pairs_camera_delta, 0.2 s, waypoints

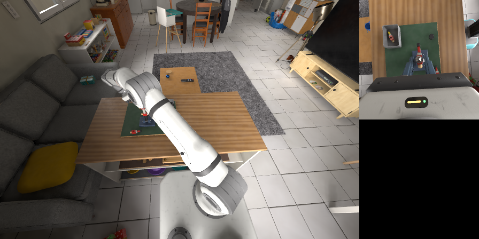R -253 -109 835, 49 50 71, 8 79 -61, 26. Base. Camera 1580, 0 -60 -80

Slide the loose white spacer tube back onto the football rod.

position x=+0 y=+1 z=+0 rotation rx=+0.1 ry=-0.4 rz=-0.5 grip=+8 | base forward=+0 left=+0 turn_left=+0.0
